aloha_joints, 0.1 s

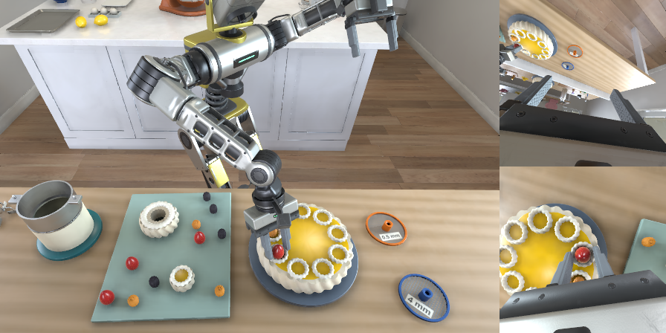R joints -54 138 30 81 -71 47 42, 579 -374 89, 36 -11 -93, -28 -96 0, 38. L joints 125 38 -81 96 -82 85 -142, 480 105 385, 56 -26 -79, 42 91 0, 110. Torso joints 371. Camera 768 -677 692, -49 52 -70, 72 69 1
[2.177, 0.664, -1.419, 1.678, -1.429, 1.491, -2.473, 1.00, -0.943, 2.417, 0.520, 1.405, -1.243, 0.822, 0.731, 0.34, 0.371]

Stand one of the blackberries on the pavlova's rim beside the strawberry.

[2.177, 0.664, -1.419, 1.679, -1.429, 1.491, -2.473, 1.00, -0.937, 2.416, 0.521, 1.405, -1.239, 0.828, 0.728, 0.34, 0.371]
